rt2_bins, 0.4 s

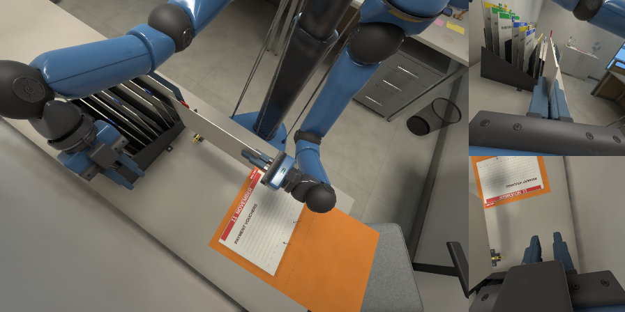R 709 52 311, -10 49 -87, 98 19 0, 22. L 454 170 239, 17 -98 -6, -97 -18 16, 6. Base. Camera 681 260 760, -34 -19 -92, -69 71 11

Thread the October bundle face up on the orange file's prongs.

0 128 128 128 128 128 128 194 190 149 118 142 119 126 254 128 128 128
